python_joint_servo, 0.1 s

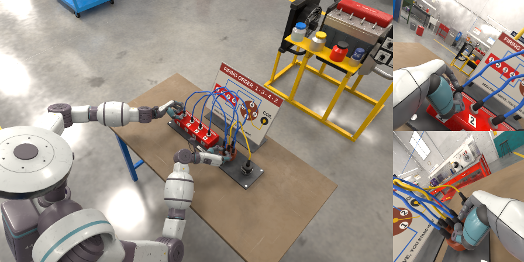R joints 51 12 -39 97 -39 -83 140, 855 -102 95, 91 12 -40, 13 -99 0, 3, tips 27 41 134, 27 72 136, 9 56 78. L joints 67 55 -61 96 6 -26 138, 871 259 85, 55 -71 -44, -79 -61 0, 3, tips 25 -40 134, 28 -72 136, 9 -56 78. Torso joints 483. Base. Camera 173 -640 1369, 41 46 -79, 75 -66 0
right.servo_j([0.889, 0.210, -0.678, 1.692, -0.679, -1.452, 2.449])
right.gripper.move(0.003)
right.move_thumb(0.027, 0.041, 0.134)
right.move_index(0.027, 0.072, 0.136)
right.move_middle(0.009, 0.056, 0.078)
left.servo_j([1.173, 0.960, -1.072, 1.674, 0.112, -0.456, 2.405])
left.gripper.move(0.003)
left.move_thumb(0.025, -0.040, 0.134)
left.move_index(0.028, -0.072, 0.136)
left.move_middle(0.009, -0.056, 0.078)
torso.move(0.483)
base.move(0.000, 0.000, 0.000)

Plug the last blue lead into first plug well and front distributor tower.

right.servo_j([0.889, 0.210, -0.678, 1.690, -0.677, -1.452, 2.446])
right.move_thumb(0.028, 0.041, 0.133)
left.servo_j([1.172, 0.960, -1.074, 1.672, 0.112, -0.455, 2.404])
left.move_thumb(0.025, -0.041, 0.133)
left.move_index(0.029, -0.072, 0.135)
